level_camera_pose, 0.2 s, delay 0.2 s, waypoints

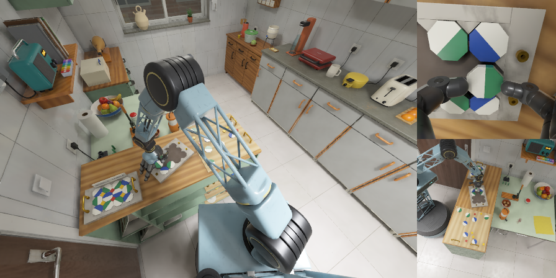R -325 865 469, -1 100 0, -66 0 -75, 43, tips 0 -37 159, 30 113 167, 0 30 160, -30 106 170. Base. Camera 908, 0 79 62, 100 0 0
R419716367499600500434500425043t500500500i500500500m500500500r500500500 B500500500

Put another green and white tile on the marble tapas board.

R419717367499600500433500426028t500502499i500502498m500496499r500502499
